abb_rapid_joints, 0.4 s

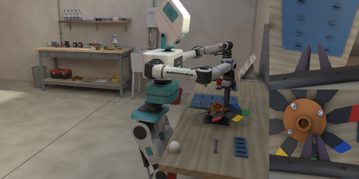R joints 88 7 -86 80 -92 94 -96, 466 22 100, -1 0 -100, 19 98 0, 12. L joints 97 74 -80 105 -84 105 -125, 410 400 187, 1 0 -100, -39 92 0, 22. Torso joints 348. Base. Camera 615 -1723 651, -40 88 -26, 91 42 -1
T_ROB_R: MoveAbsJ [88.4,6.9,-85.5,79.8,-92.0,94.0,-96.3], vmax, fine, tool0;
T_ROB_R: g_MoveTo 11.9;
T_ROB_L: MoveAbsJ [97.2,74.3,-80.3,104.7,-83.9,105.2,-125.5], vmax, fine, tool0;
T_ROB_L: g_MoveTo 22.3;
Set_torso [348.3];
Set_base [0.0,0.0,0.0];

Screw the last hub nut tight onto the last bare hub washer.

T_ROB_R: MoveAbsJ [87.0,6.8,-83.7,79.9,-93.8,95.4,-42.7], vmax, fine, tool0;
T_ROB_R: g_MoveTo 0.0;
Set_base [-0.1,0.0,0.0];
